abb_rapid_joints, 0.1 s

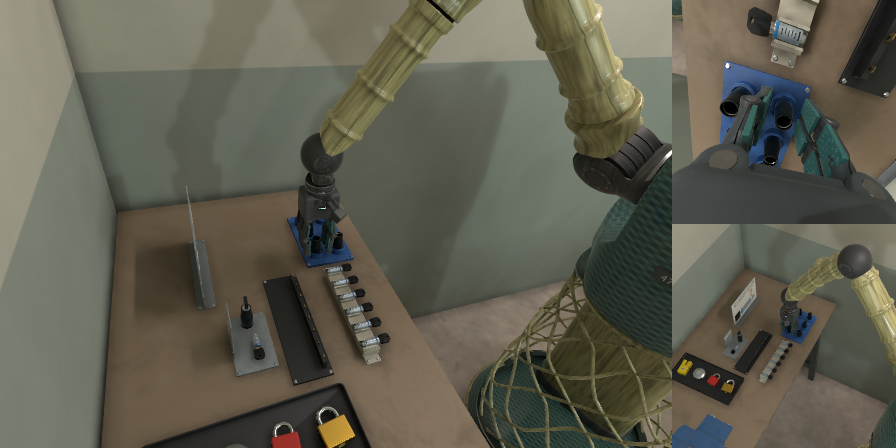R joints 145 19 -25 109 1 -31 74, 618 -550 45, 0 0 -100, 96 -28 0, 41. Torso joints 543. Base. Camera 1059 39 676, -51 -60 -61, -80 59 9
MoveAbsJ [144.6,18.8,-25.1,109.3,1.4,-31.3,74.3], vmax, fine, tool0;
g_MoveTo 40.6;
Set_torso [543.0];
Set_base [0.0,0.0,0.0];

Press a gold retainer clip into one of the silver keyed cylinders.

MoveAbsJ [145.8,18.2,-25.5,109.4,1.5,-32.4,74.3], vmax, fine, tool0;
